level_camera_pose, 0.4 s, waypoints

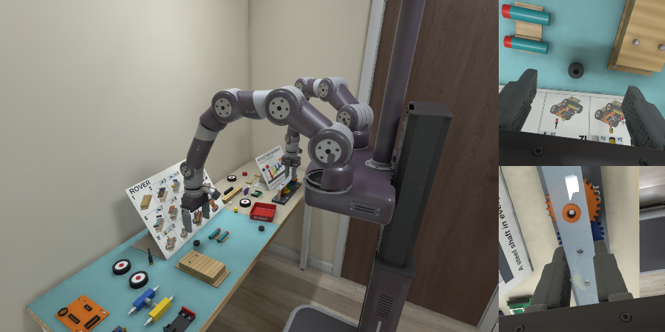R 221 597 1284, 0 100 -1, 87 0 -50, 27. L -203 561 810, 0 100 0, -50 0 -87, 90. Base. Camera 684, 0 38 92, 100 1 0
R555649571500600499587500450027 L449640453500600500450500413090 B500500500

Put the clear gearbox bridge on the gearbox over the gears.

R555651571500600501587500450000
